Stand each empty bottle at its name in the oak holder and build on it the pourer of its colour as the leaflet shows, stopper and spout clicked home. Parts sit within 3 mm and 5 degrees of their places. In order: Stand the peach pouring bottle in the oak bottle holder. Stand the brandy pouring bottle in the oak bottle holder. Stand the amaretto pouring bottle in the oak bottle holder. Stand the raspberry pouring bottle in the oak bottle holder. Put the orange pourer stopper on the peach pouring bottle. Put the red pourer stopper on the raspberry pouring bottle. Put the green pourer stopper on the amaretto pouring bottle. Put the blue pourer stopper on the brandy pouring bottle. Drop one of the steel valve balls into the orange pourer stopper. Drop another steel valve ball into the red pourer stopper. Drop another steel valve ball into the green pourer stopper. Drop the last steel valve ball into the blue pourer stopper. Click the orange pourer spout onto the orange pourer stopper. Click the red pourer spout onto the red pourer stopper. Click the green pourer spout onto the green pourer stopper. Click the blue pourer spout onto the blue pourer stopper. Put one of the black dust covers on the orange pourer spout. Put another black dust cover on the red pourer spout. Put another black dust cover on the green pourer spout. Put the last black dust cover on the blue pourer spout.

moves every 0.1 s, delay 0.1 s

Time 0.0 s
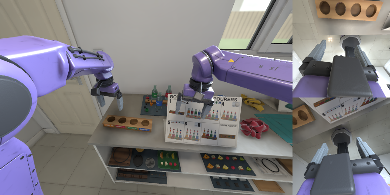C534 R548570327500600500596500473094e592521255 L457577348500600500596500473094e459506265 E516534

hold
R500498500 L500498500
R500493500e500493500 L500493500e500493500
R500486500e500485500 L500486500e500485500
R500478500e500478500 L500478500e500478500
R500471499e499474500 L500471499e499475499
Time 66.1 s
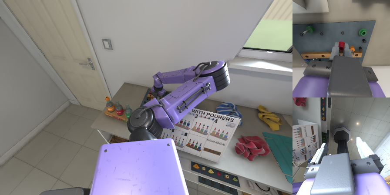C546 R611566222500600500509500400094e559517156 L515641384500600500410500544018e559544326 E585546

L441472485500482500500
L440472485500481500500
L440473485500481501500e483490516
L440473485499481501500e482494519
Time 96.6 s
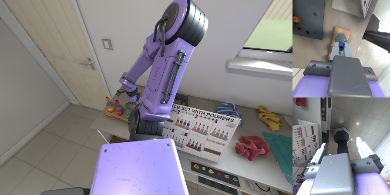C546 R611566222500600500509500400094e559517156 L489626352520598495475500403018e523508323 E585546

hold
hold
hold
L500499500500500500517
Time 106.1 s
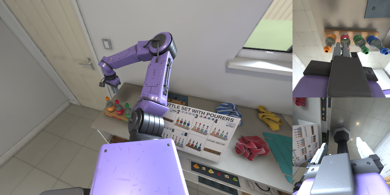C546 R611566222500600500509500400094e559517156 L441616379501600500587499450009e514532352 E585546

L456502490e477528520
L473508494e487528517
L488513497e494521511
L497511499
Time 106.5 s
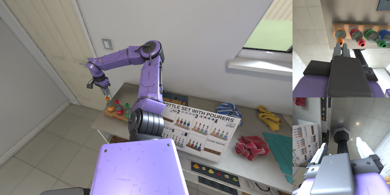C546 R611566222500600500509500400094e560517156 L430618377500600500587500451009e508541358 E585546

L500507500
L500502500
hold
hold
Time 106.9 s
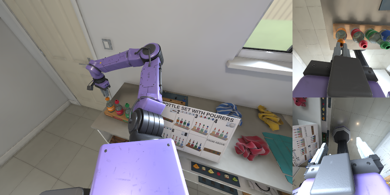C546 R611566222500600500509500400094e559517156 L430620377500600500587500451009e508542359 E585546

hold
L501503500
L501506501
L501507501
L500507500
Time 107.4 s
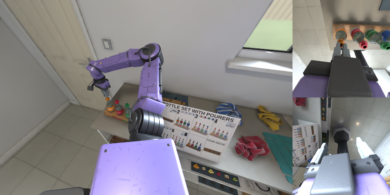C546 R611566222500600500509500400094e559517156 L430622377500600500587500451009e508542359 E585546

L500505500
hold
L500501500
hold
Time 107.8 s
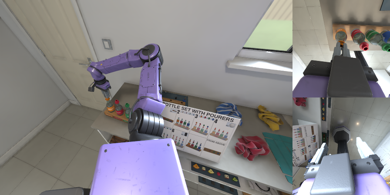C546 R611566222500600500509500400094e559517156 L430623377500600500587500451009e508543359 E585546

hold
L500500500500500500518
hold
hold
hold
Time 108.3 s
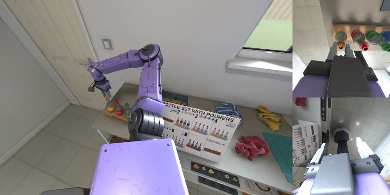C546 R611566222500600500509500400094e559517156 L430623377500600500587500451027e508543359 E585546

hold
hold
L505491501
L513484502500499500500
L530483506
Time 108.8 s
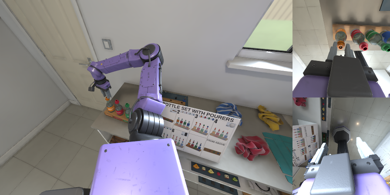C546 R611566222500600500509500400094e560517156 L432621377500600500587500451027e510541358 E585546

L547490510500498500500
L559499513500498500500e542484481
L565505514500497500500e543489480
L566510515499497500500
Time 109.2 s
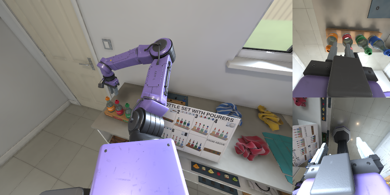C546 R611566222500600500509500400094e559517156 L452620382500600501589501454027e523535352 E585546

L566513515499497499500
L566515515500497499500
L566515514e533498478
L566515514500498499500e531501479
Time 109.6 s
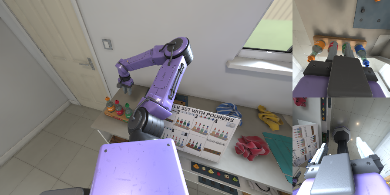C546 R611566222500600500509500400094e559517156 L473624387500600500590500456027e536533344 E585546

L565516514500497500500e528504481
L565517515500497500500e525504482
L565518515500497499500e523506484
L565518515500498499500e521508486
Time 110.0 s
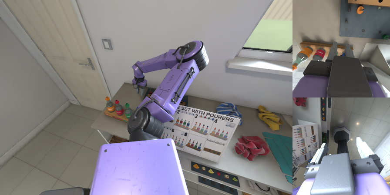C546 R611566222500600500509500400094e559517156 L495630392499600500591501460027e545535338 E585546

L565518514500498499500e519510487
L565519514500498500500e517511489
L565519514500497499500e516513491
L565519514500497499500e515515493
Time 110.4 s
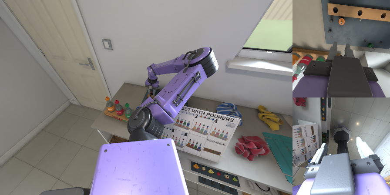C546 R611566222500600500509500400094e559517156 L521638398500600500593500463027e552539333 E585546

L564519515500497499500e514518495
L564520515e513520496
L564520515501498500500e511522499
L564521514501497500500e510524500
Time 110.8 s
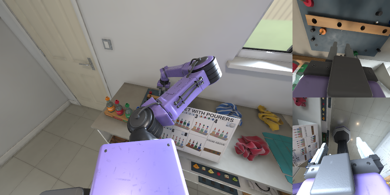C546 R611566222500600500509500400094e559517156 L541644402500600500594500465027e557546332 E585546

L564521514e508527503
L563522514500497499500e506531506
L561523514e503534509
L553524513500498499500e500535510
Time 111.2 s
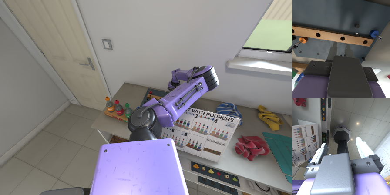C546 R611566222500600500509500400094e559517156 L563652407499600499595500469027e559557334 E585546

L543523510
L527521507501499499500
L512518504501499499500
L503513502
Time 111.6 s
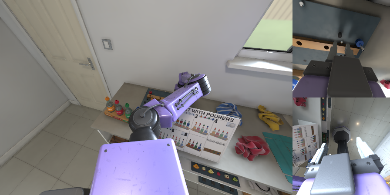C546 R611566222500600500509500400094e559517156 L575660410499600500595500470027e558566337 E585546

hold
L499503500
hold
hold
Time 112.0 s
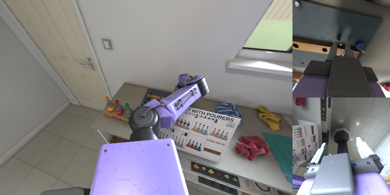C546 R611566222500600500509500400094e559517156 L575662410500600500595500470027e558568337 E585546

hold
hold
L495496508503500499500
L488493517506500498500
L480489528509500497500
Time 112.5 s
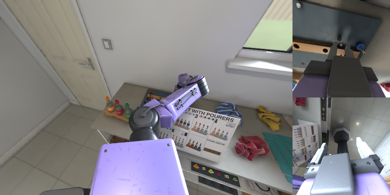C546 R611566222500600500509500400094e559517156 L572660414502600504595500470027e558567338 E585546

L474486535512500496500
L470484541514500496500e493493507
L466484544515500496500
L466486545516500495500
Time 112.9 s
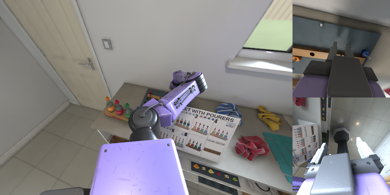C546 R611566222500600500509500400094e559517156 L564656426506598518595500470027e555564341 E585546

L466492544516500495500
L472503536514500496500
L480514526510500497500
L490519514
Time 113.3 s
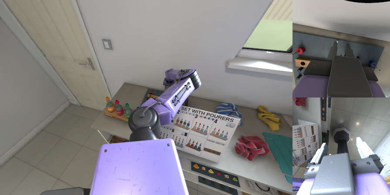C546 R611566222500600500509500400094e560517156 L553657440511593534595500470027e550565346 E585546

L496518506
L499512502e499512502
L501507500
hold
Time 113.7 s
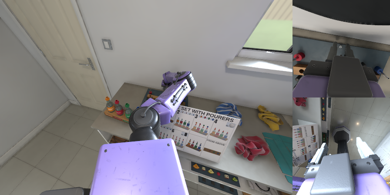C546 R611566222500600500509500400094e559517156 L552661441511593535595500470027e548569347 E585546

hold
hold
L500507500
L501513500
L500517500
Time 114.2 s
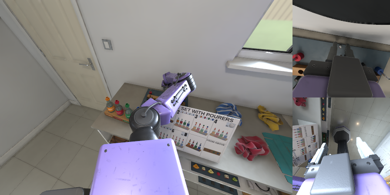C546 R611566222500600500509500400094e559517156 L553663441511593535595500470027e548571348 E585546

L501515499
L500510500
L500506499
hold
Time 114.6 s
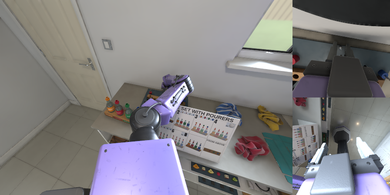C546 R611566222500600500509500400094e559517156 L553668440511593535595500470027e547574348 E585546

hold
L500500500
hold
hold
L500500500500500500473
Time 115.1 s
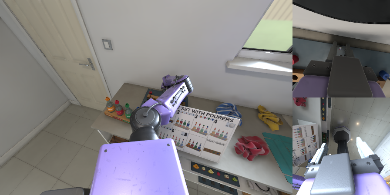C546 R611566222500600500509500400094e559517156 L553668440512593535595500470027e547574348 E585546

hold
hold
hold
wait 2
L497489498
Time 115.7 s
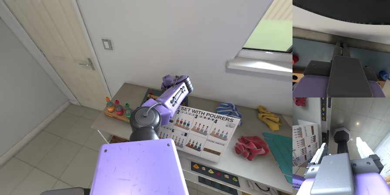C546 R611566222500600500509500400094e559517156 L553668440512593535595500470009e547575349 E585546

L492479494
L481470487500501500500
L470468479e506458490
L460467472500502501500e504455489
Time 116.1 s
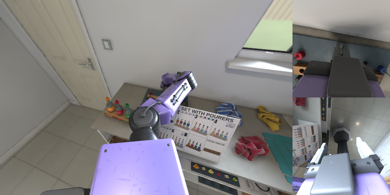C546 R611566222500600500509500400094e559517156 L546658436512593536595499469009e549563347 E585546

L454469468500503501500e500456489
L451470467e496457490
L450472466499503500500e493461491
L449474465499503500500e491465492
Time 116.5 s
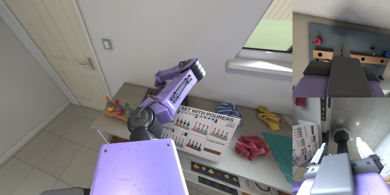C546 R611566222500600500509500400094e559517156 L531648426513593536594500466009e548548343 E585546

L449475465499503500500e490469492
L449475465500503500500e489473493
L449475465500503500500
L449476465500503501500
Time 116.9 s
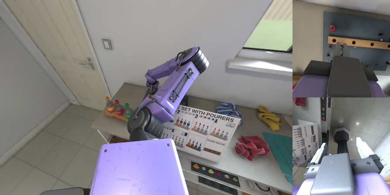C546 R611566222500600500509500400094e559517156 L511638412515592535593500462009e545537340 E585546

L449477465499503501500
L449477465499503500500e487484499
L448477465499503500500e487487501
L448477464500503500500e486489503
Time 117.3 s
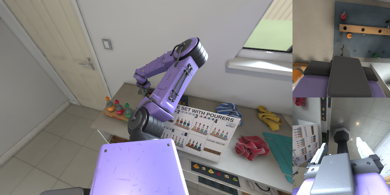C546 R611566222500600500509500400094e559517156 L494630400516593534591500459009e540531339 E585546

L448478465500503500500
L448478464500503500500
L448478464499503501500
L448479464499503501500
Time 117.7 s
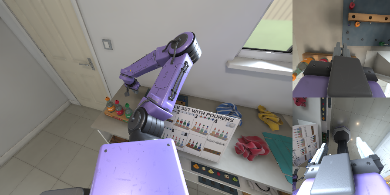C546 R611566222500600500509500400094e559517156 L478623389517593534590500456009e533527341 E585546

L448480465499503500500e475500514
L448481465500503500500
L448483465500503500500
L454489469500503501500
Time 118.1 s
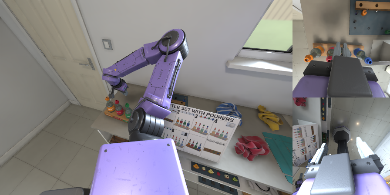C546 R611566222500600500509500400094e559517156 L458616375518593533588500452009e523527346 E585546

L462497474
L477506484
L489512493
L498512499
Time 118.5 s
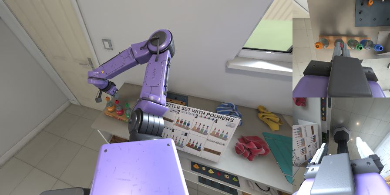C546 R611566222500600500509500400094e560517156 L450617370518593533587500451009e515529350 E585546

L500508500
hold
hold
hold
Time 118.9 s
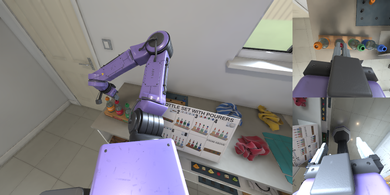C546 R611566222500600500509500400094e559517156 L450619370518593533587500451009e514530351 E585546

hold
hold
L499502499
L499505498e498505504
L498507498e497506505
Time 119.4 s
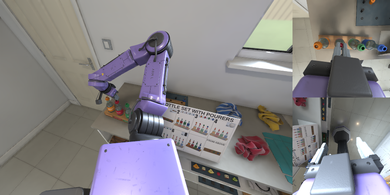C546 R611566222500600500509500400094e559517156 L450620369518593533587500451009e514530351 E585546

L499506499
L499504500
L500503500
hold
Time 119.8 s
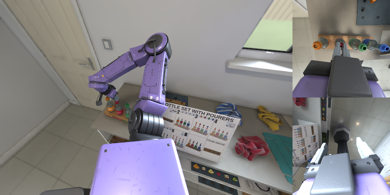C546 R611566222500600500509500400094e559517156 L449622369518593533587500451009e514531352 E585546

hold
hold
L500500500500501500518
hold
hold
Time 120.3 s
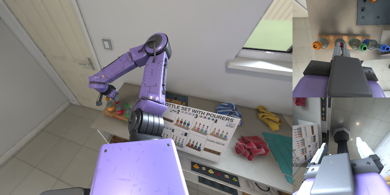C546 R611566222500600500509500400094e559517156 L449622369518593533587500451025e514532352 E585546

hold
hold
hold
L506492502499499500500
L514486505498499500500
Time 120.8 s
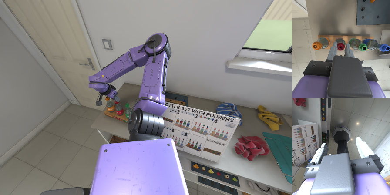C546 R611566222500600500509500400094e559517156 L449622369518593533587500451027e514531352 E585546

L530488512497498502500
L544497517495497503500
L555506521494496503500e550498475
L559512523493496503500
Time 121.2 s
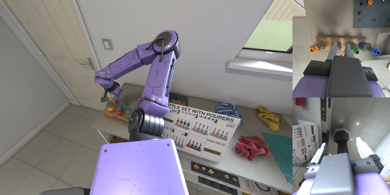C546 R611566222500600500509500400094e560517156 L460619374515594529588500453027e528528345 E585546

L560517524493496503500
L560519524493496503500
L560520524493496503500e535509479
L560520523493496503500e531512482
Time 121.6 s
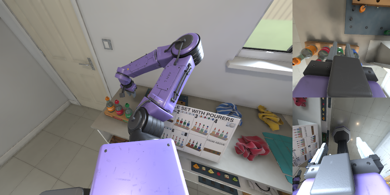C546 R611566222500600500509500400094e559517156 L484626383509597520591500459027e542530336 E585546

L560521523493496503500e527515485
L560523523494496502500e522516489
L559524523494496502500e519518493
L558526523494496502500e516520497
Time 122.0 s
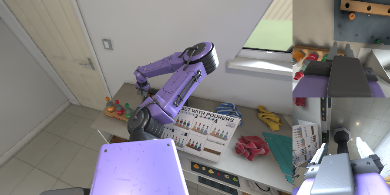C546 R611566222500600500509500400094e559517156 L505634392505599513593500463027e551536332 E585546

L557528523493496502500e514523501
L556530522493496502500e511526505
L554535521494496502500e508529509
L550539519495497501500e506532511
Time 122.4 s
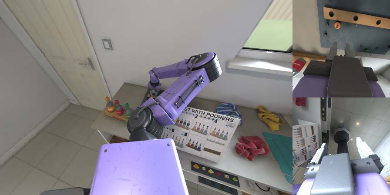C546 R611566222500600500509500400094e559517156 L525644400501600504595500468027e555545333 E585546

L539540515496498501500e503533513
L526539511497498500500e500530513
L513532506
L505524503
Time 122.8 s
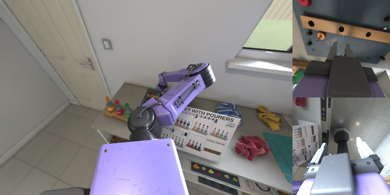C546 R611566222500600500509500400094e559517156 L535657404500600500595500470027e556555338 E585546

L501514501
L500507500
hold
hold
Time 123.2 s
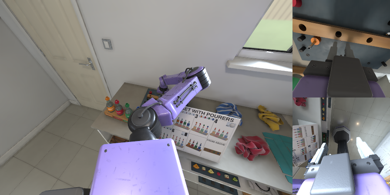C546 R611566222500600500509500400094e559517156 L536662404500600500595500470027e556558339 E585546

hold
L500502499500500500494
L499504498
L499509498
